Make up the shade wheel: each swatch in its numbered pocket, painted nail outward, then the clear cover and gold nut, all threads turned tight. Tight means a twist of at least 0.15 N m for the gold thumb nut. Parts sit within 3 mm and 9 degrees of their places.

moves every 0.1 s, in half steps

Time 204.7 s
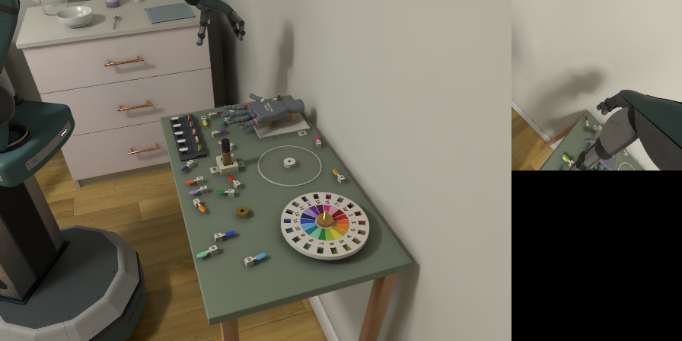C540 R469624546500600501593500538096t515488623i521606624m504606625e362563498

hold
R500498500
R500492500e500492500
R500486500e500484500
R500478500e500476500
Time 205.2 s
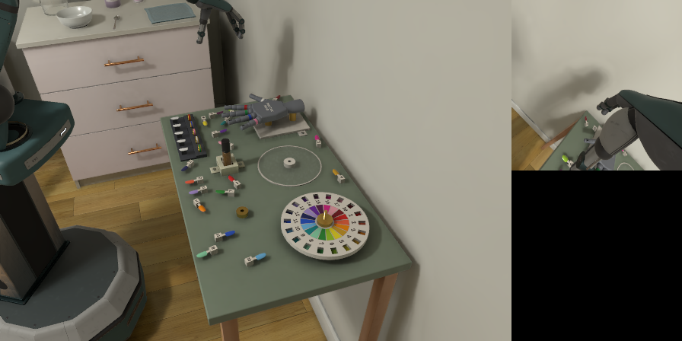C540 R469623547500600501593500538096t515488623i521606624m504606625e362561498

R500470500e500470500
R500462500e500462500
R499456497e500458500
R499452497e498456499
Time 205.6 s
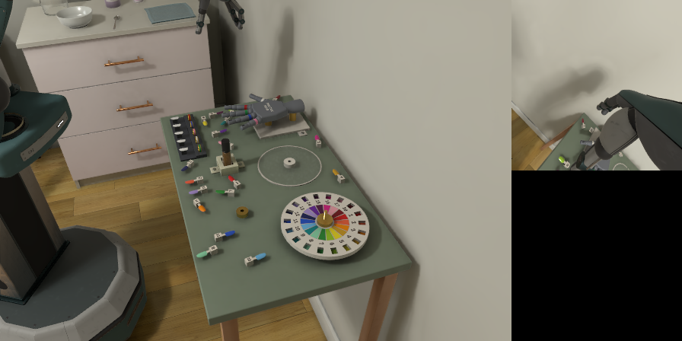C540 R469615546500600501593500538096t515488623i521606624m504606625e362554498

R500448500e500456500
R500450500e500456500
R500456500e500458500
R500458500e500458500
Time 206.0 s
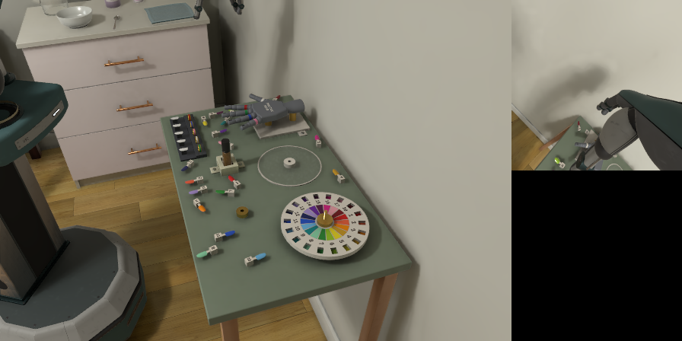C540 R469604546500600500593500538096t515488623i521606624m504606625e362545498

R500458500e500458500
R500458500e500458500
R500456500e500458500
R500458500e500458500
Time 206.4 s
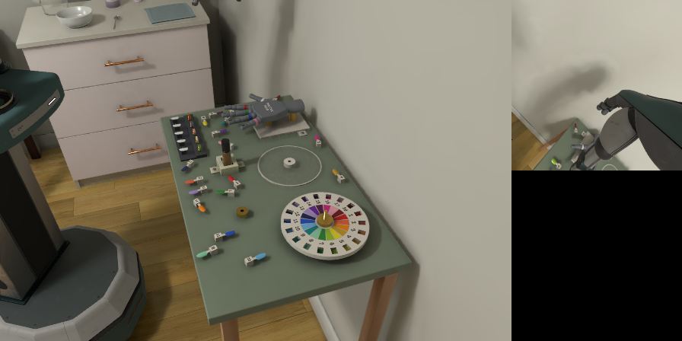C540 R469595546500600501593500538096t515488623i521606624m504606625e362536498

R500460500e500458500
R500458500e500458500
R500458500e500458500
R500460500e500458500
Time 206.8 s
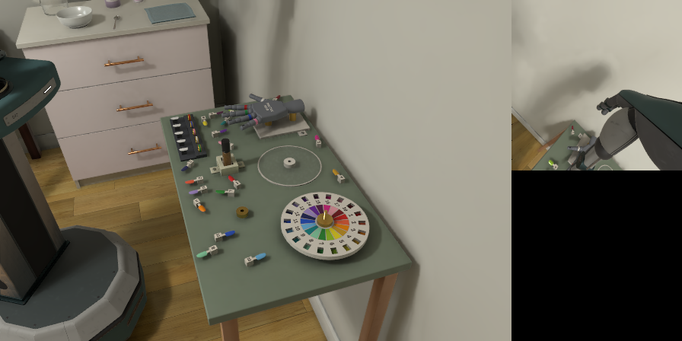C540 R469588547500600501593500538096t515488623i521606624m504606625e362527498

R501458498e500458500
R501458498e500458500
R500458500e500458500
R500456500e500458500
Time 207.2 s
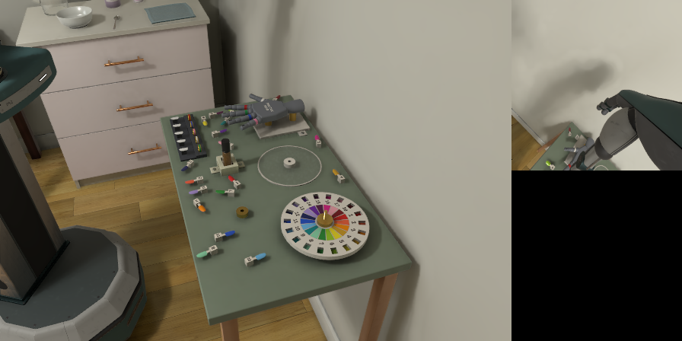C540 R469579546500600501593500538096t515488623i521606624m504606625e362518498

R500458500e500458500
R498460499e500458500
R498458499e500458500
R500458500e500458500
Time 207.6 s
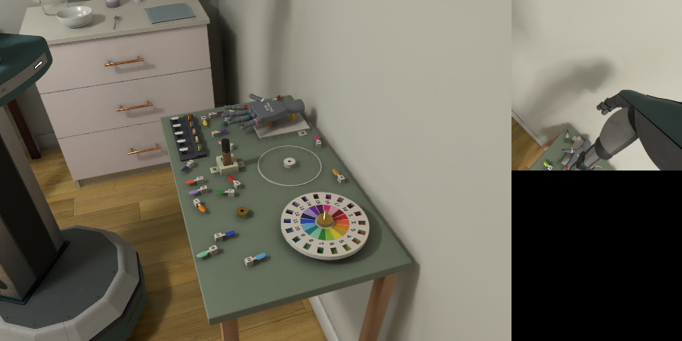C540 R469569546500600501593500538096t515488623i521606624m504606625e362509498

R500458500e500458500
R500458500e500458500
R500458500e500458500
R500458500e500458500
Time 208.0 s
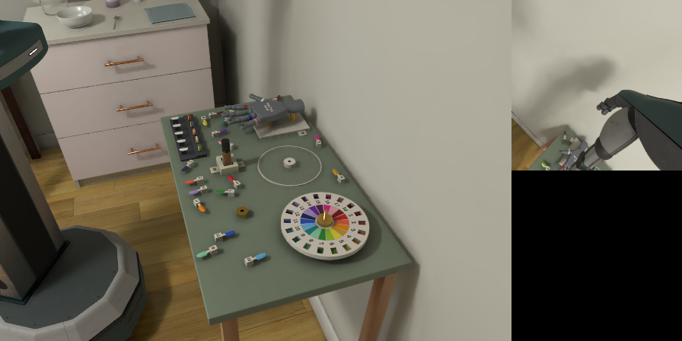C540 R469561547500600501593500538096t515488623i521606624m504606625e362500498

R500458500e500458500
R501458498e500458500
R501458498e500458500
R500456500e500458500
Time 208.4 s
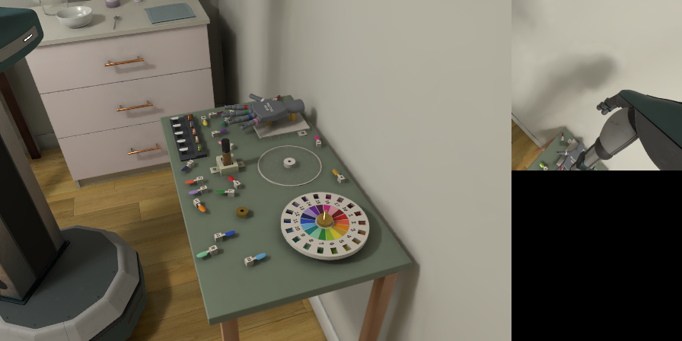C540 R469551546500600500593500538096t515488623i521606624m504606625e362491498

R500458500e500458500
R500460500e500458500
R500464500e500458500
R498470499e500458500
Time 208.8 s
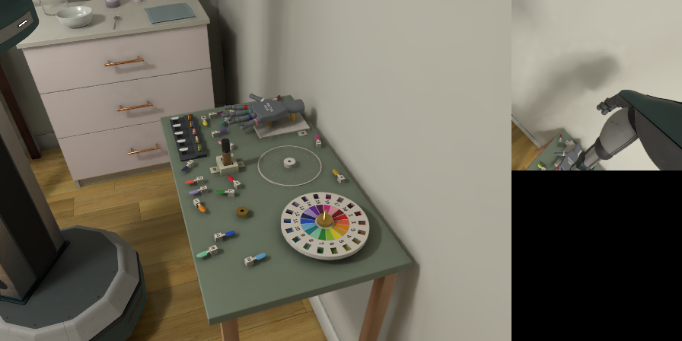C540 R469542547500600501593500538096t515488623i521606624m504606625e362482498

R498476499e500468500
R500484500e500482500
hold
hold
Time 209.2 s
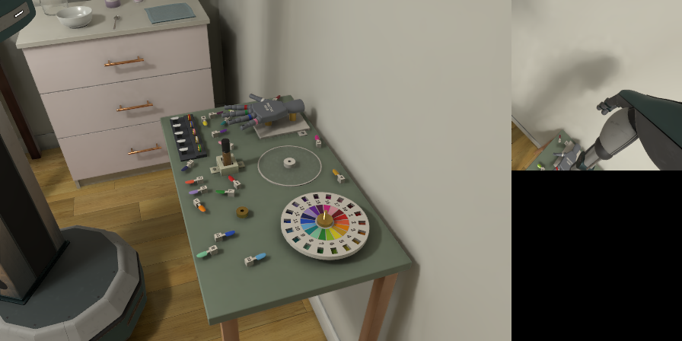C540 R469539547500600501593500538096t515488623i521606624m504606625e362477498

hold
hold
R497506497497498501500t500509501i500491501m500491500
R493516495495496502500t500512501i500488501m500488500
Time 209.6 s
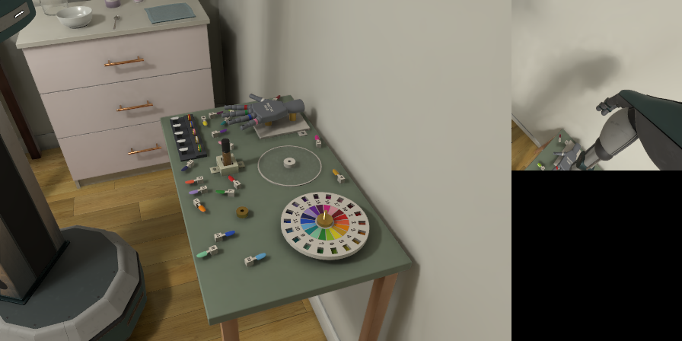C540 R468540546499600499592501539093t515493624i521600626m504602625e362477498

R487534490491490505500t500513501i500487501m500488500
R480548485486486507500t500512500i500489500m500488500
R474568480483480510500t500512500i500489500m500488500
R469584476477476512500t500512500i500490500m500488500
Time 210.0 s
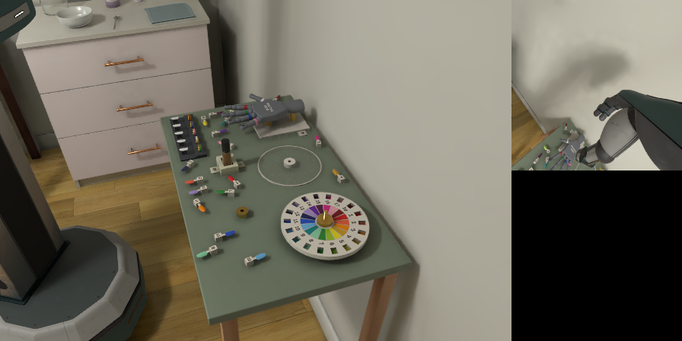C540 R464550543495599490588509547066t515506624i521587626m504588625e363478498

R463602470474468515500t500512500i500489500m500488500
R456616465472464518500t500511500i500488500m500488500
R453626464473460521500t500509500i500488500m500488500
R451628463474458524500t500509500i500488500m500488500
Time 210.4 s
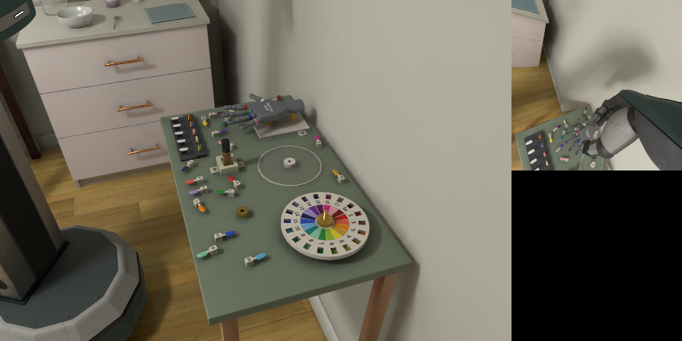C540 R454577534488593466568533566036t515521625i521571626m504571625e368481500

R451628463476458524500t500509500i500494500m500495500
R452628461479458523500t500503500i500495500m500495500
R454618465483460523500t500504500
R459604469487466520500t500503499i500496499m500498499
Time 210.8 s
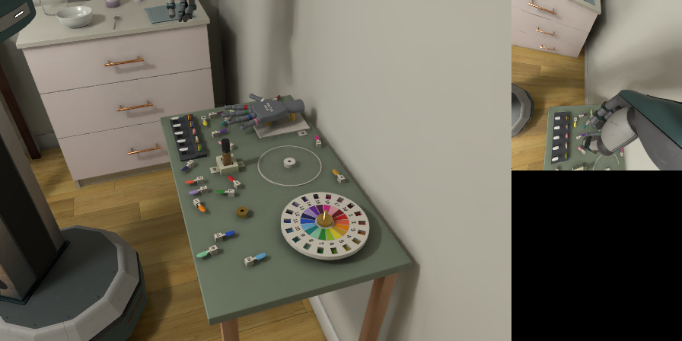C540 R445600527485585450542551575024t515526625i521565626m504566626e377488503

R466586474490472517500t501511497i500492497m500496498
R472568479492476514500t500502500i500500499m500499500
R480548485495482511500i500503501m500500501
R487532490497488507500
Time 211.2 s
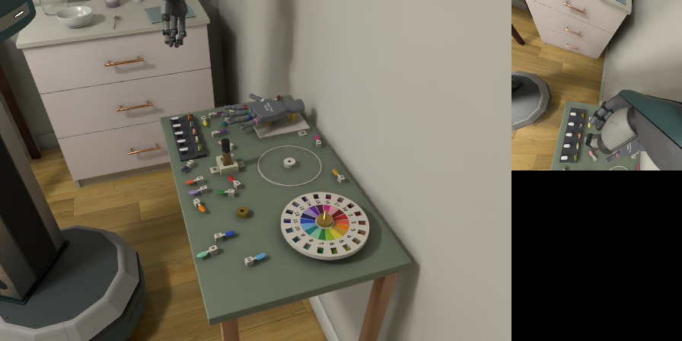C540 R438616522486580442521560578019t515530624i521564625m504564625e384494505

R493518495498494504500
R496508498
R498502499
R500500500500500500500
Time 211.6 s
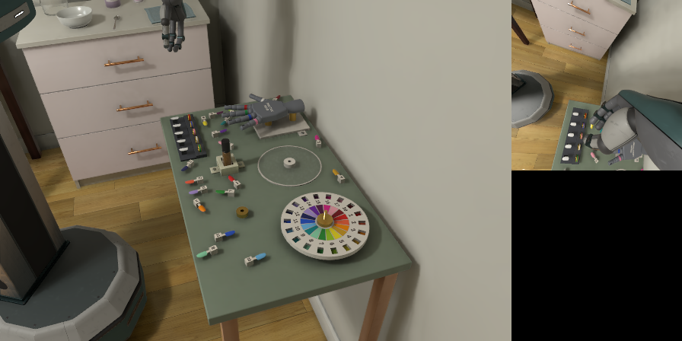C540 R438618521486580442519560578020t515530624i521565626m504564626e385496506

hold
hold
Rt507507501i500493500m500493500
Rt515516497i500486496m501483491
Rt514515497i500485496m501483491
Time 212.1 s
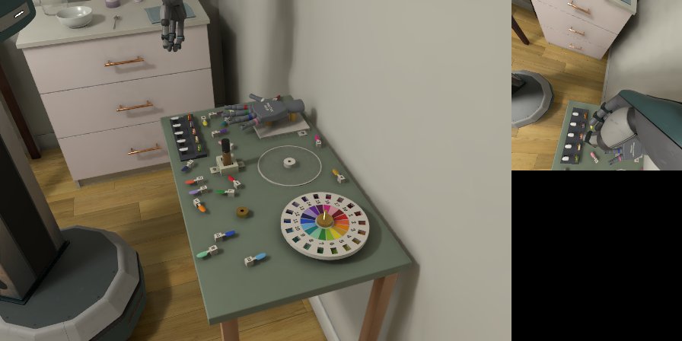C540 R438618521486580442519560578007t522535625i521558625m505557624e385496506

Rt512510497i499489496m501483490
Rt510504498m500485488
Rt509503498m501486487
Rt507501498
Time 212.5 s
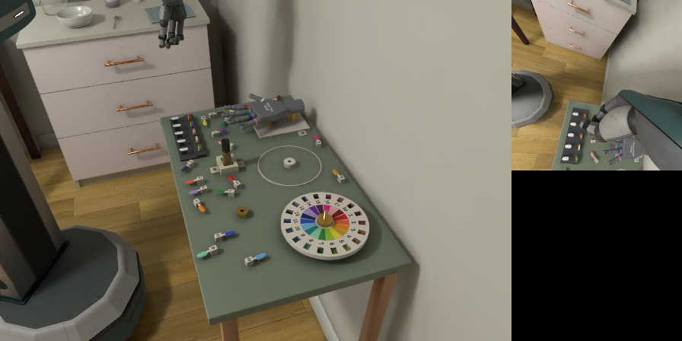C540 R438618521486580442519560578000t535544622i520548622m506538611e385496506

Rt506500499m500495492
Rt506500499m500498493
Rt506500499m500499494
Rt506500498m500500494
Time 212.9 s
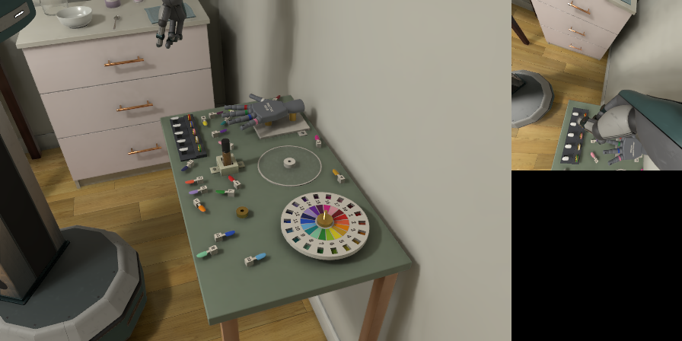C540 R438618521486580442519560578000t544545620i520548621m506531599e385496506

Rt506500498m500500494
Rt506500498m500500494
Rt506501498m500501494 B502500494
Rt506501498m500501494 B506500482
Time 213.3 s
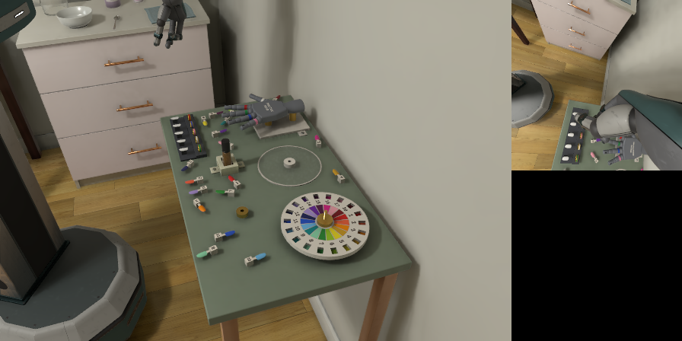C540 R438618521486580442519560577000t551545618i520548621m506531591e385496506

R501500498m500501495 B511500469
Rm500501494 B515499457
R502500496m500501495 B518499446
R502500496 B521499438
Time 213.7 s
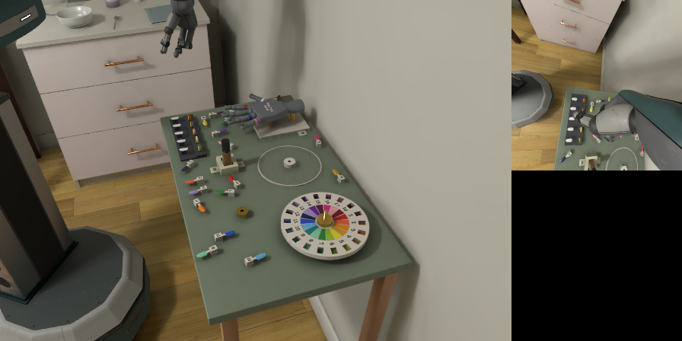C540 R447618504479580444529560575000t555546616i520548621m506533583e393496495

B524498431
B526498425
R502500496 B527498423
B527498423
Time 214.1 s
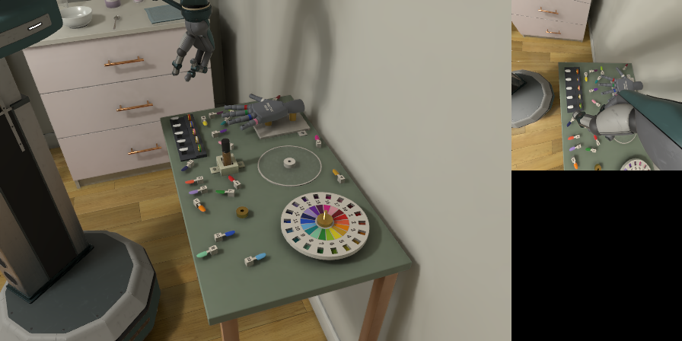C540 R457618475469580449542560568000t556546616i520548621m506533582e403496474

B526498424
B525498427
B523498433
B521499440
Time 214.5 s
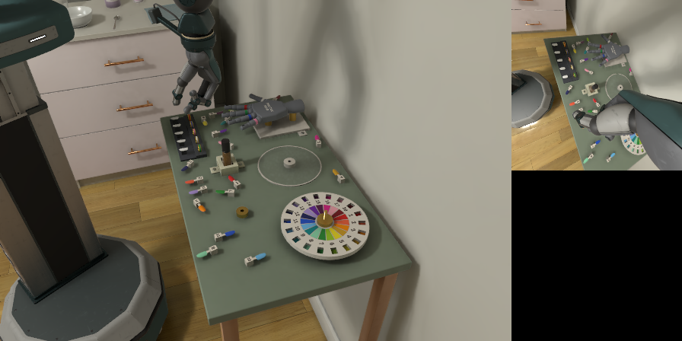C540 R461618435457580458557560556000t556546616i520548621m506533582e408496451

B518499450
B514499461
R498500504 B509499472
B505500485
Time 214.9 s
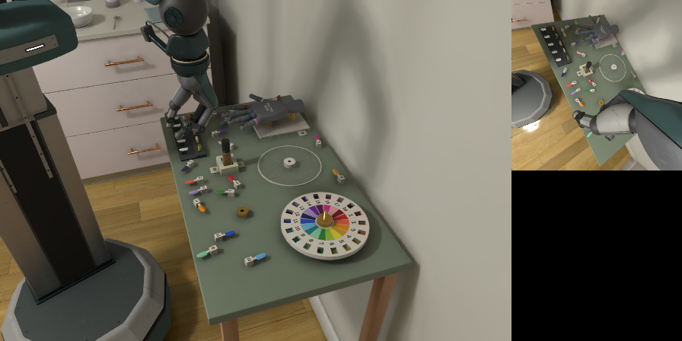C540 R460618416452580464564560548000t556546616i520548621m506533582e409496438

R500498504 B504500496
B510500503
B521500507
B534500511
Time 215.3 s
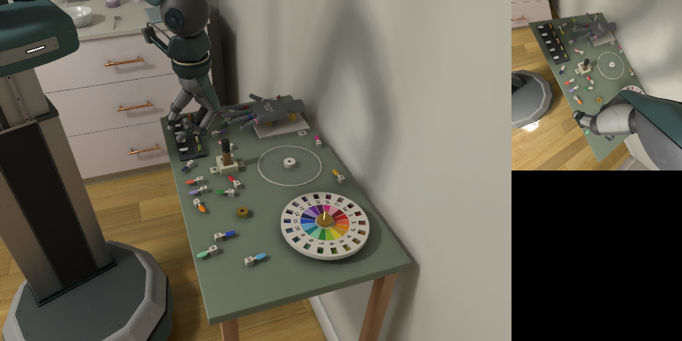C540 R462617413452580463564560548000t556546616i520548621m506533582e412496434

B545500516
B553501519
B559501521
R501500503 B564501521
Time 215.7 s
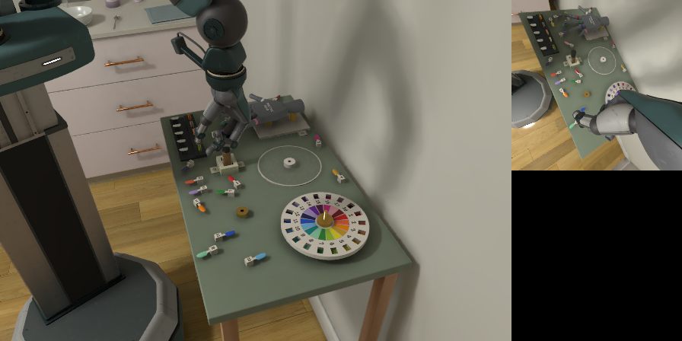C540 R476618404454580462562560551000t556546616i520548621m506533582e427496421

B567501521
B568501522
B566501521
B562501520
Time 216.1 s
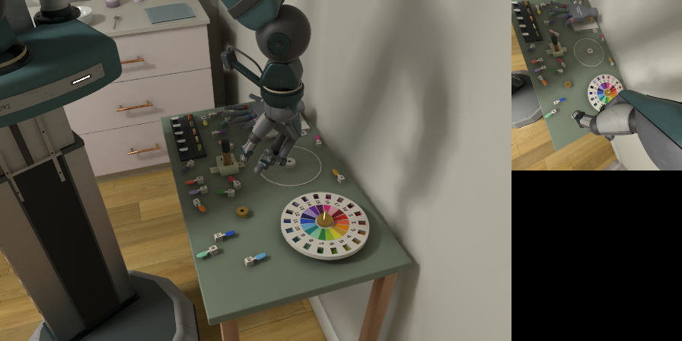C540 R498618390456580459559560554000t556546616i520548621m506533582e448496405

R498500499 B556501518
B548501515
B538501512
B527500508
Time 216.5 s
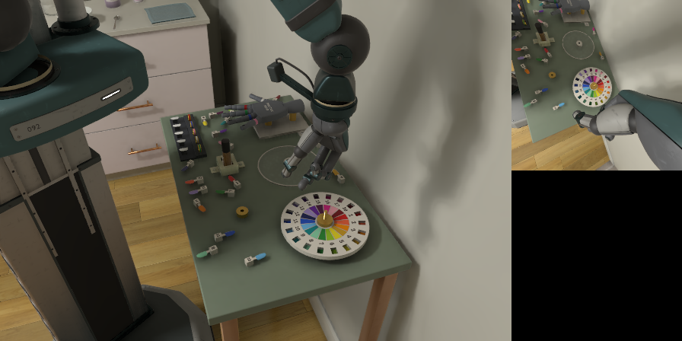C540 R518618380458580457555560558000t556546616i520548621m506533582e464496393

B516500504
B506500503
B500500509
B499500518
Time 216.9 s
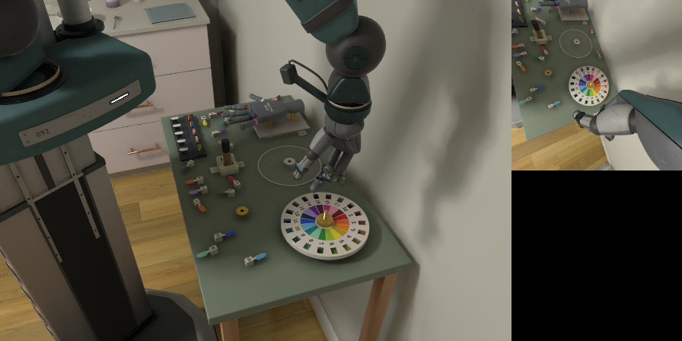C540 R521618380459580456554560559000t556546616i520548621m506533582e467496392

B500500531
R502500501 B500500542
B500500553
B499500561
